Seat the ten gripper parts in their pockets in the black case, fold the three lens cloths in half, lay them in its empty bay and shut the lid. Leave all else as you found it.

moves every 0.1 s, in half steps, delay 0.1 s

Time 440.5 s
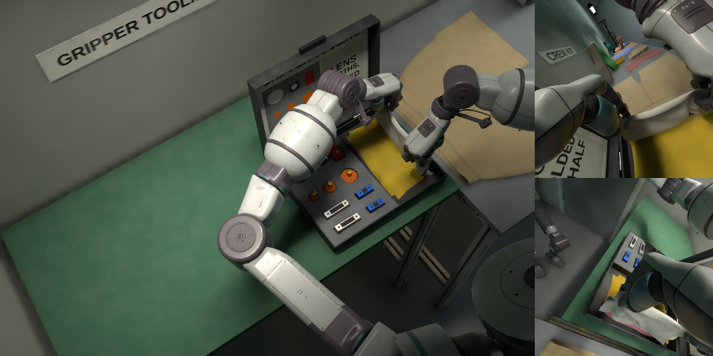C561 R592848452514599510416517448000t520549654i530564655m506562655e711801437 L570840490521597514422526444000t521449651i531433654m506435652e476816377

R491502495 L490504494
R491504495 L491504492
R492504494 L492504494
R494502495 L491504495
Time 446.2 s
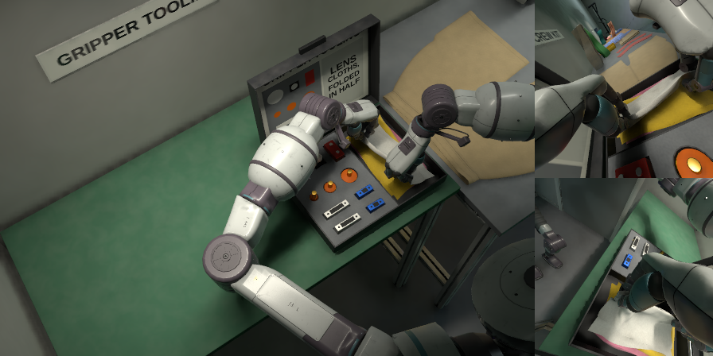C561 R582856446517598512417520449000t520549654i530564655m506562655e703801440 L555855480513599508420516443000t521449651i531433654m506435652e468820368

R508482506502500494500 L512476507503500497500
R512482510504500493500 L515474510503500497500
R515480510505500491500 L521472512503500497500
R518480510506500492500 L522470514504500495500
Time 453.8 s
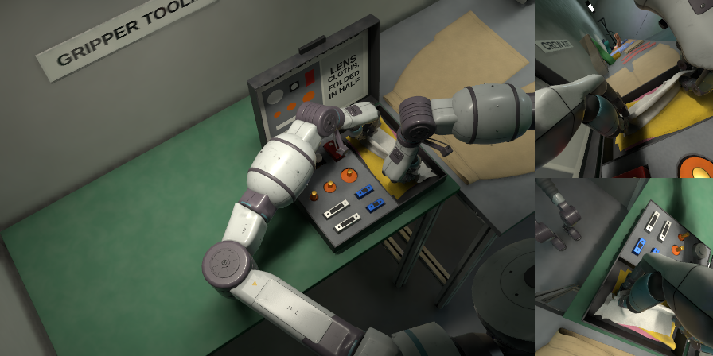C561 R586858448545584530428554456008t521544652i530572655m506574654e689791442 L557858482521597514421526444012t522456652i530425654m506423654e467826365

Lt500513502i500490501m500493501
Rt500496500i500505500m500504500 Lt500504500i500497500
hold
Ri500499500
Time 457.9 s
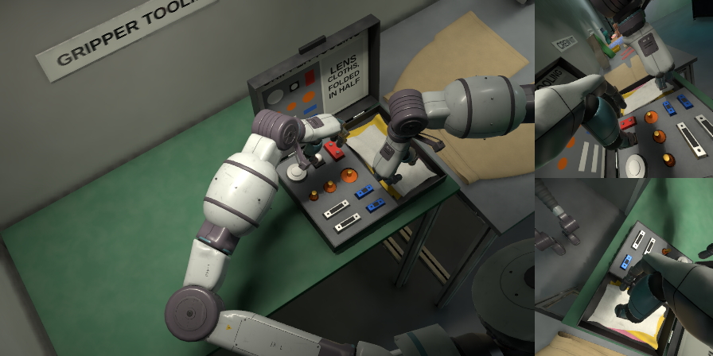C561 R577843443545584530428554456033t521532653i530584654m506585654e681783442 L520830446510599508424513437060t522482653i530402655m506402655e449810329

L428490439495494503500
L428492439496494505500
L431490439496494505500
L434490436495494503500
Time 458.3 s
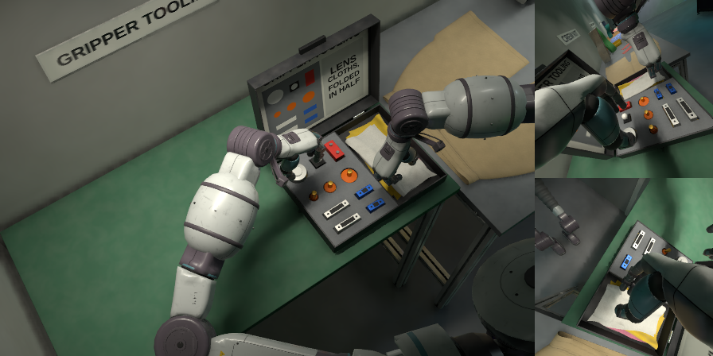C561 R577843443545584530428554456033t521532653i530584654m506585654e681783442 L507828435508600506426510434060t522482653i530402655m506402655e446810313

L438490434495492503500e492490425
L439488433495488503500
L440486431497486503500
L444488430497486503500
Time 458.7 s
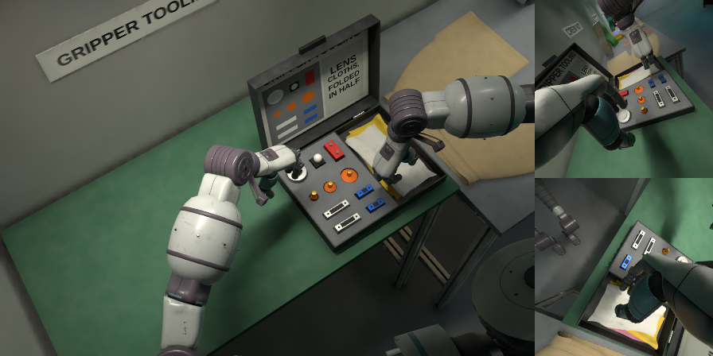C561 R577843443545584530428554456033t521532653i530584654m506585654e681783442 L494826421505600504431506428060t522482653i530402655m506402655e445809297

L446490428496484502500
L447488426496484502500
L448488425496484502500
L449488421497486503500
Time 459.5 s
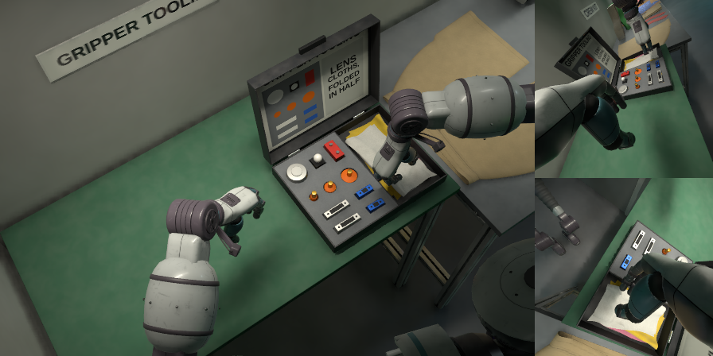C561 R577843443545584530428554456033t521532653i530584654m506585654e681783442 L472821388501600501448502414060t522482653i530402655m506402655e450808261

L466490435499488502500e521508441
L476494457499492502500
L487498478497496500500
L497500495497498500500
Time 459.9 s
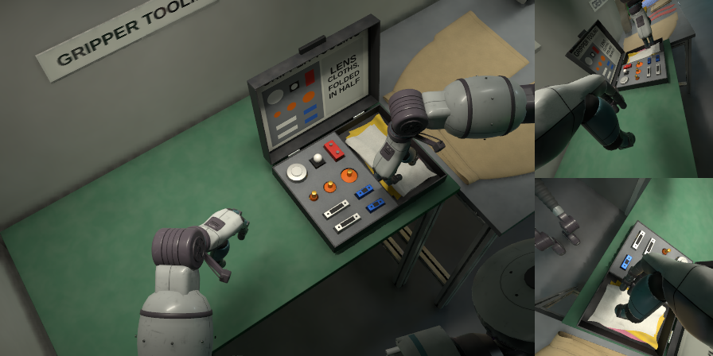C561 R577843443545584530428554456033t521532653i530584654m506585654e681783442 L466819376500600501455501411060t522482653i530402655m506402655e454810251

hold
hold
hold
hold
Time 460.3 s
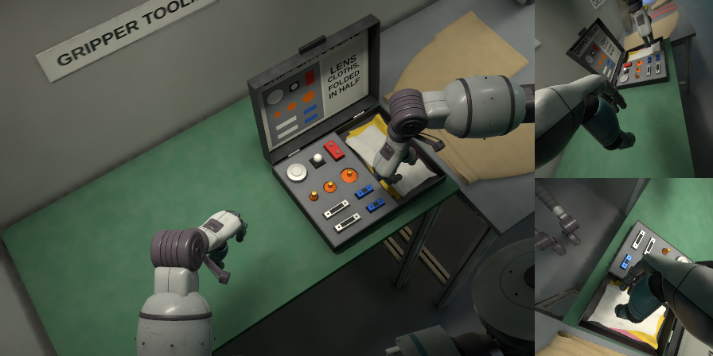C561 R577843443545584530428554456033t521532653i530584654m506585654e681783442 L465819376500600500456500410060t522482653i530402655m506402655e454810251

hold
R500498500 L500498500
R500490500e499514504 L500490500e502482494
R500478500502500501500e498524506 L500478497e505462488
R500468500e498522506 L501468498e505450488
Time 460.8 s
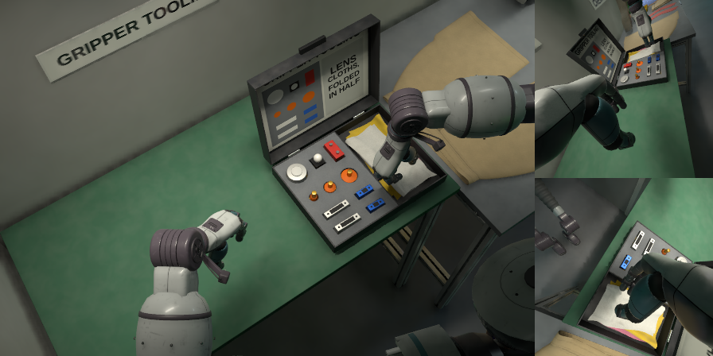C561 R577841443545584530428554457033t521532653i530584654m506585654e681785442 L465817376500600500455500410060t522482653i530402655m506402655e454806250

R501460498e495512503 L501460498e502450494
R500450500501500498500e492502501 L500452500502500501500e501446496
R500444500e490494499 L500444500e501444496
R498446499e491486498 L500446500e501444498
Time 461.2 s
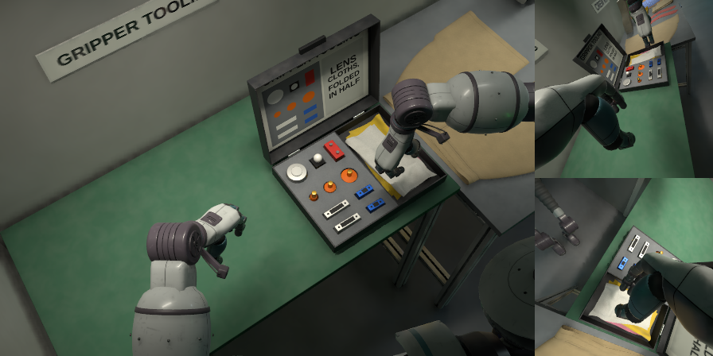C561 R577829443545584531428554457032t521532653i530584654m506585654e680786443 L466805376499600501455500410060t522482653i530402655m506402655e454795250

R500456500e494482498 L500456500e500454500
R500462500e495482496 L500460500e501458498
R499466502e497482497 L500464500e500460497
R500460500e495478496 L500462500e501458496
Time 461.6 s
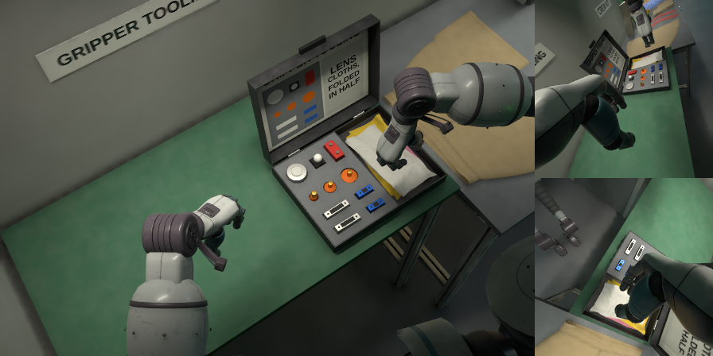C561 R577822443545584531428554457032t521532653i530584654m506585654e679782442 L466798375500600500455500410060t522482653i530402655m506402655e455786249

R500460500e497474495 L500460500e501456496
R500452500e495472496 L500452500e500452497
R500454500e495472496 L500454500e500452497
R500454500e497472495 L500454500e500454500
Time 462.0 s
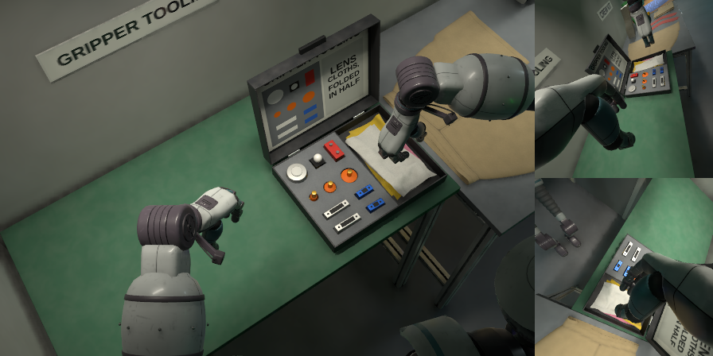C561 R577812443545584531428554457032t521532653i530584654m506585654e678777441 L466788375500600501455500410060t522482653i530402655m506402655e455776249

R500458500e497472495 L500458500e500458497
R500456500e497470495 L500456500e500456497
R500458500e497472495 L500458500e500458497
R500464500502500501500e498474493 L500464500e500462497
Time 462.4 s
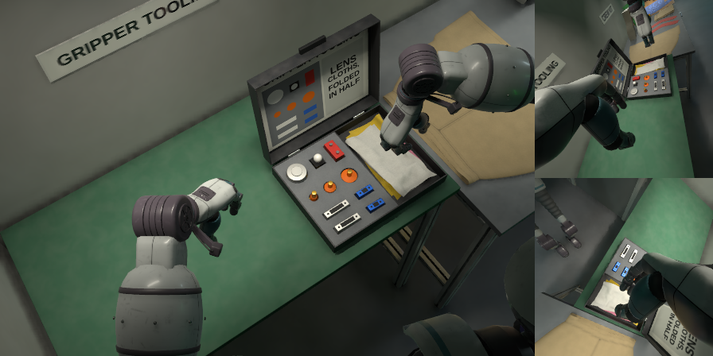C561 R577803443545584531428554457032t521532653i530584654m506585654e677771440 L466779375500600501456500410060t522482653i530402655m506402655e454767249

R500460500e496470492 L500460500e500460497
R500456500e498468490 L500456500503500500500e501456496
R500456500e495466490 L500456500e501454496
R500462500e496472489 L500460497e500458497
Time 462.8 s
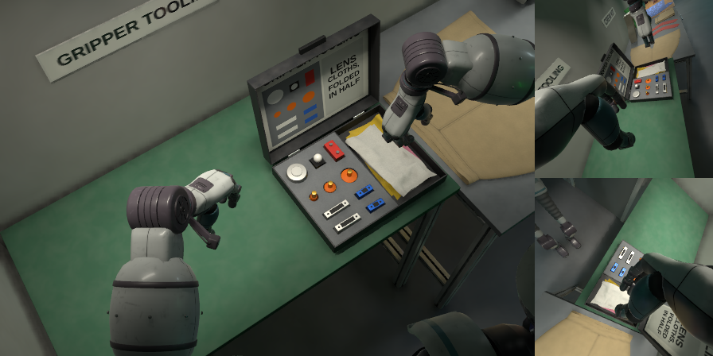C561 R577793443545584531428554457032t521532653i530584654m506585654e676764438 L466770375500600502455501410060t522482653i530402655m506402655e455758249

R500460500e495470488 L501462498e498456499
R498462499e494470485 L499460502e498454499
R498468499e494474482 L499468502e498452499
R500478500e495478481 L499474502499500502500e500454497
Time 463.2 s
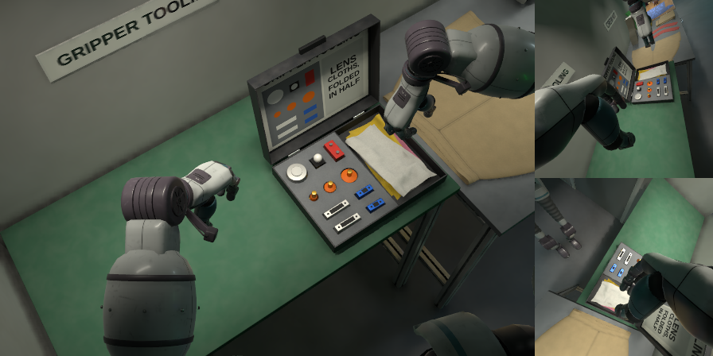C561 R577787443545584531428554457032t521532653i530584654m506585654e675758435 L465763376500600501455501410060t522482653i530402655m506402655e454749248

R500488500498500499500e496494486 L499486502497500500500e501466498
R502502501e492514494 L500500503e499484502
R500508503 Le500498500
hold
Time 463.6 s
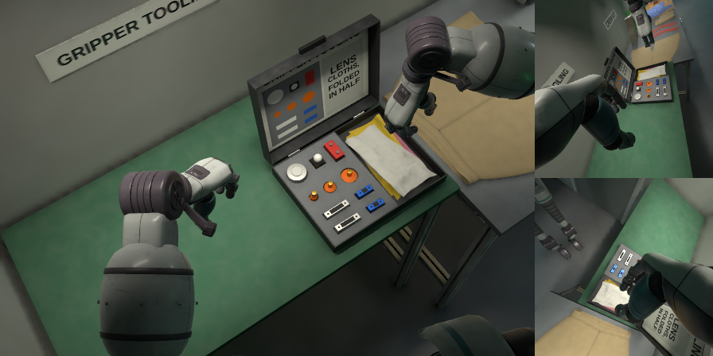C561 R577787443545584530428554457032t521532653i530584654m506585654e675760433 L465762376500600500455500410060t522482653i530402655m506402655e454744248

hold
R500496497500500500500
Rt500499500i500501500m500501500
R495492506500504503500t500496500i500504500m500504500e504484501
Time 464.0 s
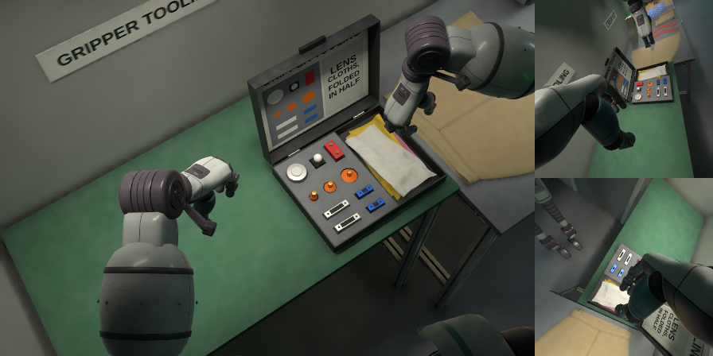C561 R577786443545584530428554457033t521532653i530584654m506585654e674759433 L465762376500600500455500410060t522482653i530402655m506402655e454744248

R490484515502512507500e513464500
R483476523502520513500e511464499
R478472526504524517500
R474472528503526518500
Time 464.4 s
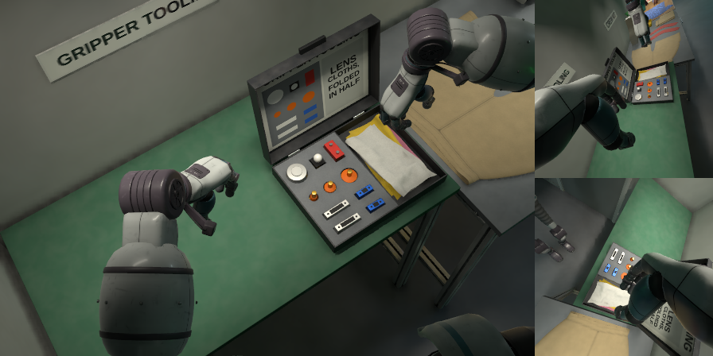C561 R573782448542587525418548469040t521528653i530588654m506589654e676754433 L465762376500600500455500410060t522482653i530402655m506402655e454744248

R473472529504526517500 L500500500
R473474532506526518500
R473474532506526518500
R471476531506526518500
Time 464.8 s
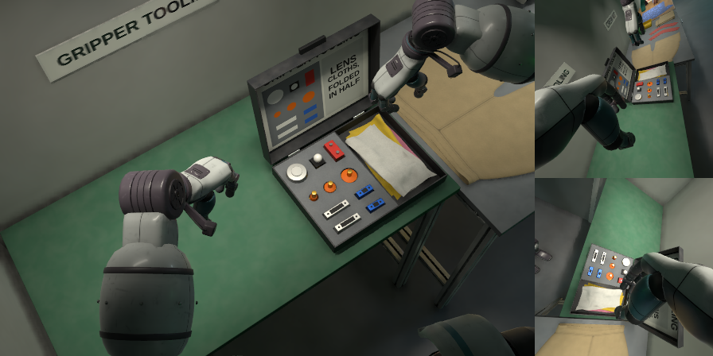C561 R568777453536591521409539485040t521528653i530588654m506589654e675753433 L465762376500600500455500410060t522482653i530402655m506402655e454744248

R470478530506526518500
R470482532506526518500
R469482534506526518500
R466484534503528515500e492492501
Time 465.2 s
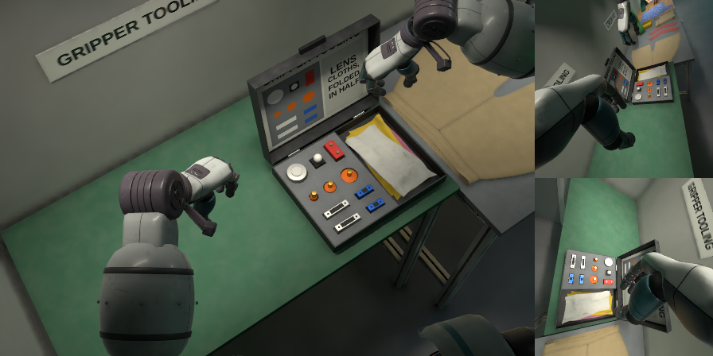C561 R560773461527595517404527507040t521528653i530588654m506589654e674752433 L465762376500600500455500410060t522482653i530402655m506402655e454744248

R464486533501528514500
R463486532498528512500
R462484533498530512500
R460486535498530509500
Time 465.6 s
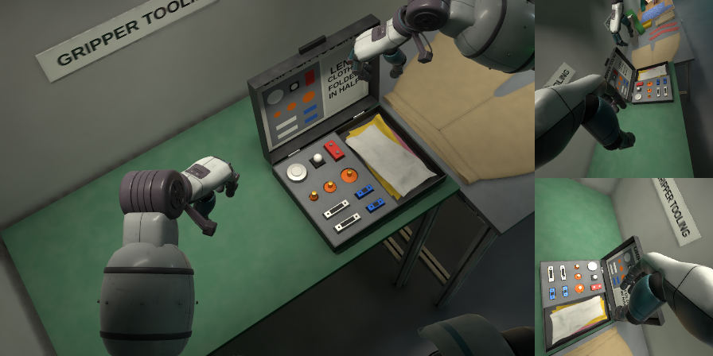C561 R553770466523597510405520525040t521528653i530588654m506589654e668751433 L465762376500600500455500410060t522482653i530402655m506402655e454744248

R459488533498530509500
R458490535498530509500
R458490535499530510500
R459492536499530510500
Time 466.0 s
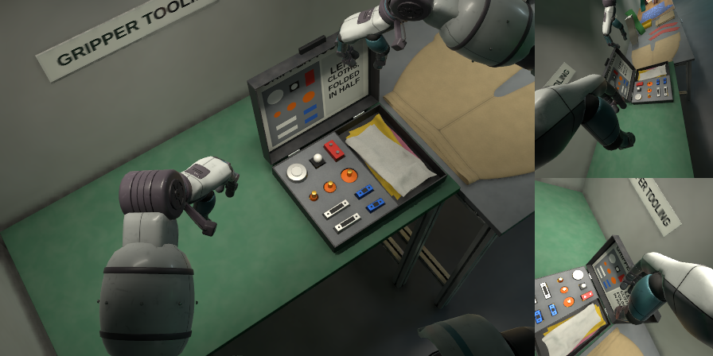C561 R543768474518598502413515547040t521528653i530588654m506589654e660749433 L465762376500600500455500410060t522482653i530402655m506402655e454744248

R458492538498530512500
R457494539497530510500e458486494
R455494541498530509500
R455496544499530507500
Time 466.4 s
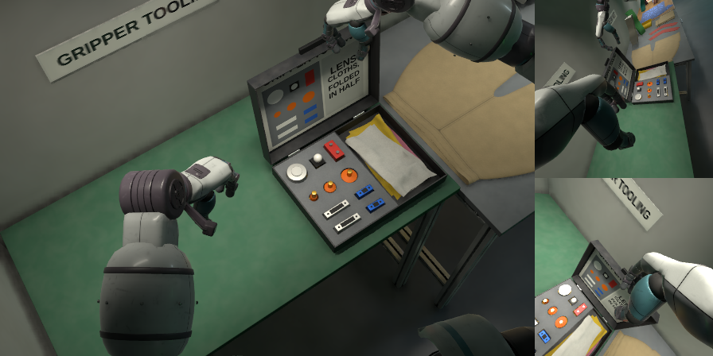C561 R535766482512599497423512562040t521528653i530588654m506589654e651746431 L465761376500600500455500410060t522482653i530402655m506402655e454744248

R454504545498528506500
R453510549497524503500
R452516554499520502500
R451524558499520502500
